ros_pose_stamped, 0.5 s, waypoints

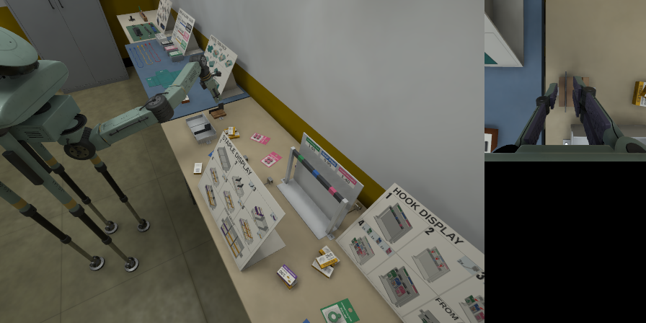R 765 484 101, 29 15 -94, 46 -89 0, 27. Base. Camera 916 -743 847, 0 68 -73, 100 -1 -2
pose: {position: {x: 0.7649, y: 0.4844, z: 0.1005}, orientation: {x: -0.958, y: -0.232, z: -0.163, w: 0.040}}
gripper: {position: 0.0270}
base: {forward: 0.0000, left: 0.0000, turn_left: 0.000}

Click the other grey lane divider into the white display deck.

pose: {position: {x: 0.7658, y: 0.4828, z: 0.0416}, orientation: {x: -0.958, y: -0.227, z: -0.173, w: 0.040}}
